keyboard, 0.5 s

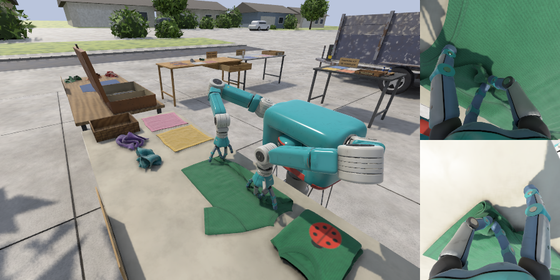R 60 614 921, 0 100 -1, 57 -1 -82, 0, tips 0 -3 122, 76 0 122, 0 10 123, -76 0 122. L 211 617 620, 1 100 0, -82 1 -58, 0, tips 0 4 122, 76 0 122, 0 -8 123, -75 0 122. Base. Camera 640, 0 49 87, 100 1 0

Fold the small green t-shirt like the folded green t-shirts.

R> d26 r10 w20
